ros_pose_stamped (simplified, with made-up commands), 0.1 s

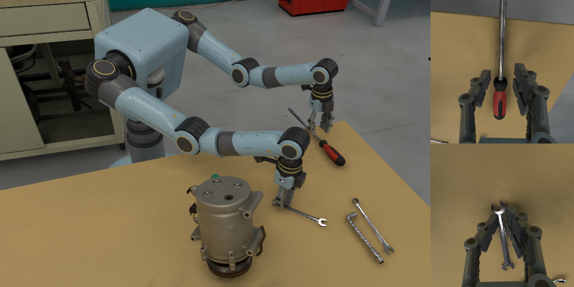R 713 -246 11, 0 -1 -100, 11 99 -1, 12. L 719 97 48, 12 4 -99, 65 75 10, 36. Camera 851 -938 824, -35 67 -65, 88 47 1
right_pose: {position: {x: 0.7130, y: -0.2459, z: 0.0109}, orientation: {x: 0.056, y: 0.998, z: -0.004, w: 0.001}}
right_gripper: {position: 0.0125}
left_pose: {position: {x: 0.7195, y: 0.0969, z: 0.0483}, orientation: {x: 0.350, y: 0.935, z: 0.038, w: 0.049}}
left_gripper: {position: 0.0357}

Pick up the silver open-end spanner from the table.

right_pose: {position: {x: 0.7130, y: -0.2452, z: 0.0062}, orientation: {x: 0.056, y: 0.998, z: -0.004, w: 0.003}}
right_gripper: {position: 0.0124}
left_pose: {position: {x: 0.7199, y: 0.0967, z: 0.0468}, orientation: {x: 0.350, y: 0.935, z: 0.037, w: 0.050}}
